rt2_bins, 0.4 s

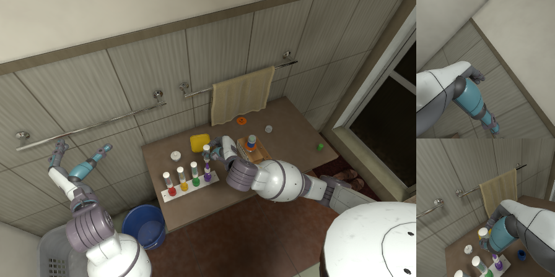R 652 20 287, 56 47 -68, 64 -77 0, 10, tips 22 38 153, 23 80 154, 9 55 79. L 680 407 525, 85 -52 -10, -52 -86 3, 119, tips 21 13 152, 30 -130 154, 6 -130 154. Base. Camera 176 224 1106, 53 -23 -82, -42 -91 -2

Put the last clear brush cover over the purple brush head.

0 128 129 125 128 127 129 255 128 128 128 128 128 128 128 128 128 128 128 128 128 128 128 0 128 128 128 128 128 128 128 128 128 128 128 128
